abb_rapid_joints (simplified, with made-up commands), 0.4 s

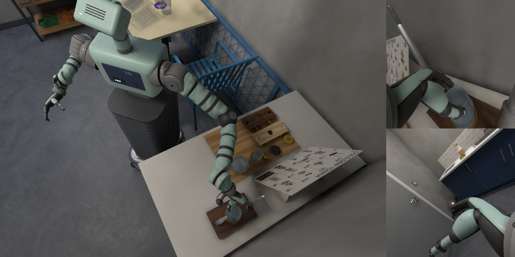R joints -46 37 17 139 67 -16 82, 297 -334 197, 67 73 -10, 69 -67 -28, 81, tips 13 -10 103, 18 89 104, 3 90 105. L joints 9 63 1 85 47 -91 142, 444 664 128, 48 12 -87, 23 -97 0, 50, tips 13 -5 105, 18 -69 106, 3 -68 106. Torso joints 291. Base. Camera 628 492 1115, -46 -13 -88, -31 95 3
T_ROB_R: MoveAbsJ [-46.4,36.8,16.6,139.2,66.6,-16.2,82.4], v10, fine, tool0;
T_ROB_R: g_MoveTo 80.6;
T_ROB_R: Set_thumb [12.6,-10.3,103.3];
T_ROB_R: Set_index [17.8,89.0,104.3];
T_ROB_R: Set_middle [3.4,89.6,105.3];
T_ROB_L: MoveAbsJ [8.9,63.5,0.9,84.8,46.6,-91.0,142.4], v10, fine, tool0;
T_ROB_L: g_MoveTo 50.4;
T_ROB_L: Set_thumb [13.2,-5.3,104.6];
T_ROB_L: Set_index [18.3,-68.6,105.6];
T_ROB_L: Set_middle [3.4,-67.9,105.6];
Set_torso [291.3];
Set_base [0.0,0.0,0.0];

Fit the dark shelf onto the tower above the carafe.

T_ROB_R: MoveAbsJ [-46.5,36.9,16.7,139.3,66.7,-16.2,82.5], v10, fine, tool0;
T_ROB_L: MoveAbsJ [0.3,70.4,10.0,98.8,58.6,-100.7,142.4], v200, fine, tool0;
T_ROB_L: g_MoveTo 76.7;
T_ROB_L: Set_thumb [13.2,8.0,104.2];
T_ROB_L: Set_index [18.3,-85.8,105.2];
T_ROB_L: Set_middle [3.4,-86.7,105.7];
Set_base [-0.1,0.2,0.0];
